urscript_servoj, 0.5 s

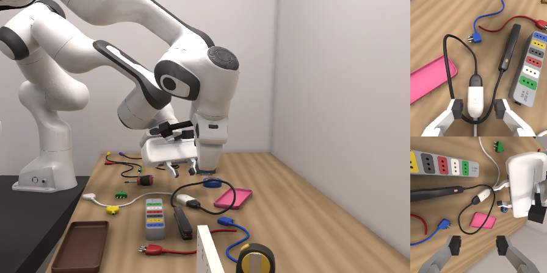R joints 57 11 -47 124 50 64 -27, 566 -165 187, -15 56 -81, -10 81 58, 50. L joints -76 -41 114 129 120 40 73, 526 -17 94, 37 -59 -72, -85 -53 0, 44. Camera 538 -1259 413, 4 98 -17, 100 -4 2
servoj([0.9872, 0.1894, -0.8156, 2.1579, 0.8722, 1.1108, -0.4770]) # right
rq_move(96) # right
servoj([-1.3230, -0.7222, 1.9932, 2.2470, 2.1005, 0.6996, 1.2764]) # left
rq_move(115) # left

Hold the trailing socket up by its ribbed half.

servoj([0.9346, 0.3801, -0.8259, 2.0398, 1.0319, 1.3317, 0.3491]) # right
servoj([-1.3233, -0.7218, 1.9930, 2.2472, 2.0996, 0.7006, 1.2764]) # left
